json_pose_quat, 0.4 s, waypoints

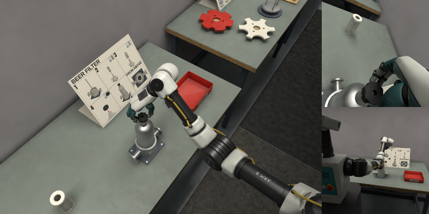R 642 -266 1097, 0 0 -100, 63 78 0, 37, tips 15 20 124, 24 72 125, 6 72 125, -10 40 65, -21 39 58. Base. Camera 271 132 1911, 34 -48 -81, -83 -56 -1
{"arm": {"position": [0.642, -0.266, 1.097], "rotation": [0.000, -0.335, -0.942, -0.002], "gripper": 0.037, "thumb": [0.015, 0.020, 0.124], "index": [0.024, 0.072, 0.125], "middle": [0.006, 0.072, 0.125], "ring": [-0.010, 0.040, 0.065], "little": [-0.021, 0.039, 0.058]}, "base": [0.000, 0.000, 0.000]}

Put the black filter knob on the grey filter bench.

{"arm": {"position": [0.642, -0.266, 1.101], "rotation": [0.001, -0.292, -0.956, -0.002], "gripper": 0.022, "thumb": [0.017, 0.041, 0.120], "index": [0.023, 0.061, 0.123], "middle": [0.006, 0.061, 0.122], "ring": [-0.010, 0.040, 0.061], "little": [-0.020, 0.039, 0.055]}}
